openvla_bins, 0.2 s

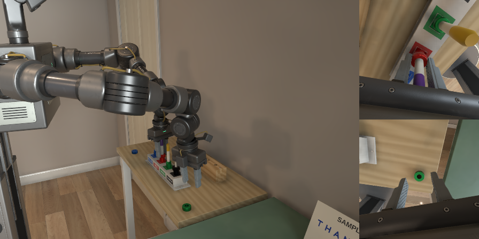R 40 206 997, 11 92 38, 74 18 -65, 45. L -77 147 1295, 2 96 29, -72 22 -66, 29. Base. Camera 582, -2 -96 -28

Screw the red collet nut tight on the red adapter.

122 139 128 116 105 130 105 128 128 128 130 211 152 61 128 128 128
